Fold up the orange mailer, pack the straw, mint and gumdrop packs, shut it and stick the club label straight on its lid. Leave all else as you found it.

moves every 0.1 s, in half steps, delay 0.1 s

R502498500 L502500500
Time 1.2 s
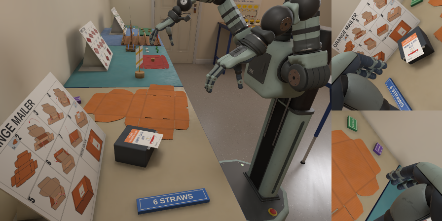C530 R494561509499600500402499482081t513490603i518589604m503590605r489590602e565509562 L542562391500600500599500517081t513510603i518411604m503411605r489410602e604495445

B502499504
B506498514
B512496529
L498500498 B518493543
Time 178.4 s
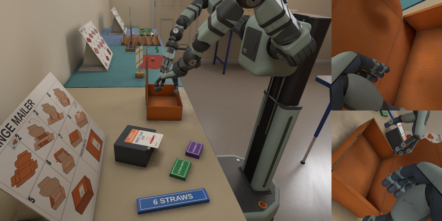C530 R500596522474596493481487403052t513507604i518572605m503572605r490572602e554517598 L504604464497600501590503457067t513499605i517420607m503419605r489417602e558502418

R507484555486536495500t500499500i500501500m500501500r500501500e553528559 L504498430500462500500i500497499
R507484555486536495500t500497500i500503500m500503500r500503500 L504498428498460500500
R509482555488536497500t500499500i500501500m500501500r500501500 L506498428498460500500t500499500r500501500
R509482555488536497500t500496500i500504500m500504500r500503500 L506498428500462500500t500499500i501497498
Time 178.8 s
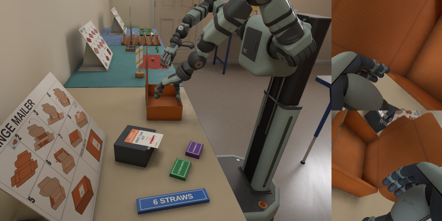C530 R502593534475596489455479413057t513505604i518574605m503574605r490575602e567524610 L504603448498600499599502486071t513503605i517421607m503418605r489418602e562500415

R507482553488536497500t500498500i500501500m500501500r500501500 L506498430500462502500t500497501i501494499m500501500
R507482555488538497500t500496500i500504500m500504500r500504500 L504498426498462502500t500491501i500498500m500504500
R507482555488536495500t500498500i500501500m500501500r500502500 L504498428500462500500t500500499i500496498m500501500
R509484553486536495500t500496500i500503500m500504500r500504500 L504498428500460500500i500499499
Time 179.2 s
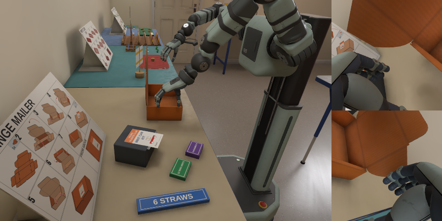C530 R503589546474596487433473431063t512501604i518577605m503577605r489578603e580535618 L504603433497600499599503514065t513498606i517419606m503421605r489418602e564499412

R507486555488536497500t500498500m500502500r500502500 L506498428500460500500i500501499r500501500e503502490
R506494567490532497500t500497500i500503500m500503500r500503500e551590512 L506498430498462500500t500502500e501504490
R504502573492526497500e548580504 L504498428498462500500
R504506549496516498500e528540500 L504498428500462502500
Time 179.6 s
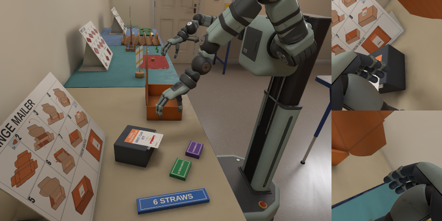C530 R504588561473595485418469452070t512498604i518580605m503580606r489581603e592554621 L505602418498600497590503543070t513502605i517420605m503420605r489419602e565499410

R503500516 L506498428500462502500t500499500
R502498500500500500500 L504500426500460500500t500495500i500502500m500501500
L506500428500460500500t500499500i500501500r500501500
L506498430500462500500
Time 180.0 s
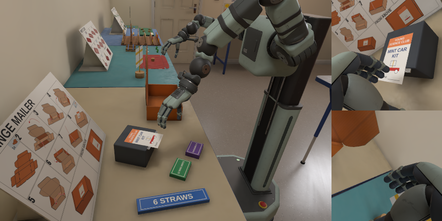C530 R504588563473595485417469454070t512498604i518580605m503581605r489581603e593556621 L505602402498600497574504567066t513499605i517421605m503420605r489419602e565500408

L506496428498462500500
L506498428498462500500
L506498430500462502500r500501500
L506498428500462502500
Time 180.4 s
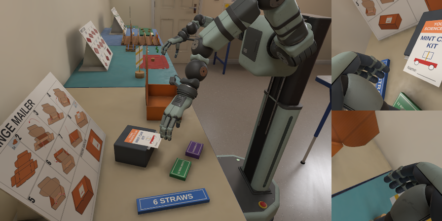C530 R504588563473595485417469454070t512498604i518580605m503581605r489581603e593556621 L506602387499600496552504585068t513501605i517421605m503420605r489420602e564503407

L504498428500462500500t500499500i500501500m500501500
L506498428498460500500t500496500i500502500
L506498428498460500500t500499500i500501500
L506498428500462500500
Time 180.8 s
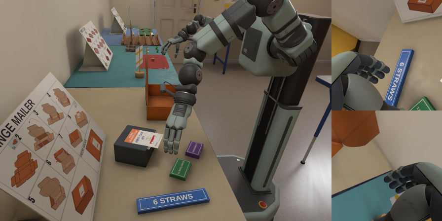C530 R504588563473595485417469454070t512498604i518580605m503581605r489581603e593556621 L506601372500600495525505597064t513498605i517422605m503421605r490420602e561508405

L506498428500462502500m500501500r500501500
L506498428498462502500
L506500428498460500500
L506512428500460500500
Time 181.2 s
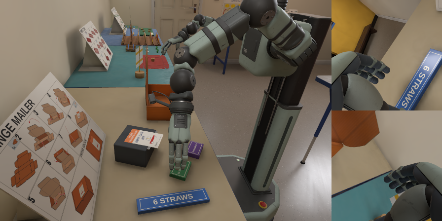C530 R504588563473595485417469454070t512498604i518580605m503581605r489581603e593556621 L507601356501600495496505600065t513499605i517422605m503422605r490421602e556516405

L506530434500464502500
L506564454498476502500
L504586476498488500500
L503560492
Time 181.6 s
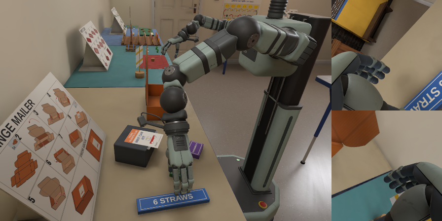C530 R504588563473595485417469454070t512498604i518580605m503581605r489581603e593556621 L507616346502600495476506597065t513499605i517422605m503422605r490421602e550533405

L502520500
R504498500
hold
hold
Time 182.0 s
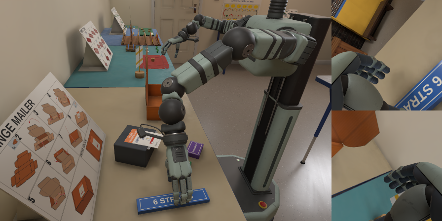C530 R504588563473595485417469454070t512498604i518580605m503581605r489581603e593556621 L507616346501600494477506597065t513499605i517422605m503422605r490421602e550535405

hold
L500536504t500499500r500501500
L499570508500502500500t500494500i500503500m500502500r500504500
L502566504t500498500m500503500r500503500
